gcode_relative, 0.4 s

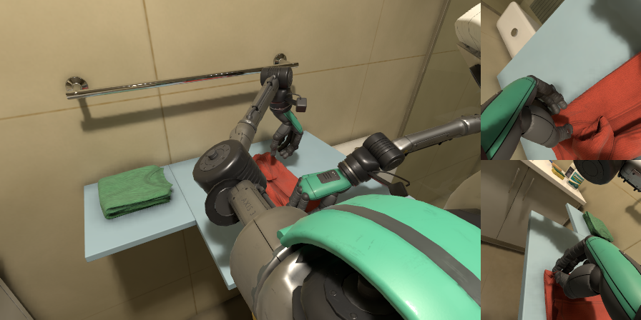R 334 19 27, 6 24 -97, 34 91 25, 0, tips 15 49 120, 22 56 125, 4 57 125, -13 51 122, -28 53 109. L 559 -61 66, 7 36 -93, 0 93 36, 26, tips 15 -27 125, 21 -67 125, 4 -67 126, -13 -68 122, -28 -69 109. Base. Camera 7 336 467, 76 -37 -54, -44 -90 0

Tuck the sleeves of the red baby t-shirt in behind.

T2 G91 G1 X-2.3 Y-0.8 Z21.8 A-4.8 B0.0 C0.0 S30.8
T2 M100 (thumb) -0.2 2.4 0.0
T2 M100 (index) 0.0 -2.3 0.0
T2 M100 (middle) 0.0 -2.3 0.0
T2 M100 (ring) 0.0 -2.4 0.0
T2 M100 (little) -0.1 -2.6 0.0
